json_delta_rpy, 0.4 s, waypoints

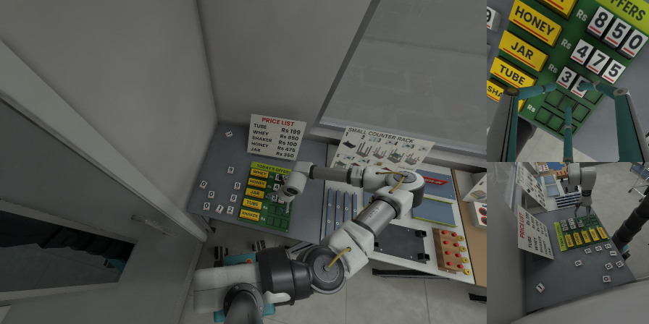R 346 -234 42, 4 10 -99, -34 -94 -10, 56, tips 0 -34 199, 29 17 199, -29 18 199. Base. Camera 42 -17 1155, 45 -5 -89, -12 -99 0

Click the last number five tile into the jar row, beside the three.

{"arm": {"position": {"x": -3.4, "y": 0.9, "z": -25.3}, "rotation": {"roll": -0.8, "pitch": 0.5, "yaw": -0.1}, "thumb": {"thumb_x": 0.0, "thumb_y": -0.1, "thumb_z": 0.0}, "index": {"index_x": 0.0, "index_y": 0.6, "index_z": 0.5}, "middle": {"middle_x": -0.3, "middle_y": 0.1, "middle_z": 0.1}}, "base": {"forward": 0.1, "left": 0.0, "turn_left": 0.0}}
